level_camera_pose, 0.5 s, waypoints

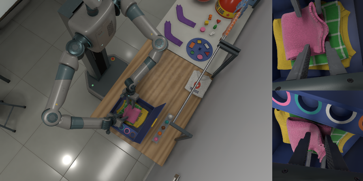R -72 1511 259, 47 82 33, -81 24 54, 34. L -26 1517 342, -1 91 -42, -81 24 53, 34. Base. Camera 1586, 1 95 30, 100 -1 0
R482878315547582533419524554034 L494879336499591458419524553034 B500500500

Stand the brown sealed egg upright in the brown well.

R479874317547582533419524553043 L490876338500590457419525553043
